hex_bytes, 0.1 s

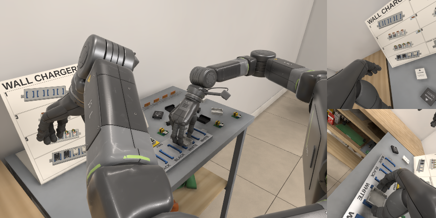R 85 493 692, -1 100 0, -65 0 -76, 38, tips 15 17 125, 24 70 126, 7 70 126, -10 42 56, -22 42 51. L -174 316 424, 0 100 0, 91 0 -42, 96, tips 15 12 123, 21 -106 124, 4 -106 125, -13 -107 122, -28 -104 102. Base. Camera 525, 1 48 88, 100 -3 0

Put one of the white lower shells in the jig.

8008008008008008009248008008008028187FC800800800800800800800800800800800800800800800000800800800800800800800800800800800800800800800800800800
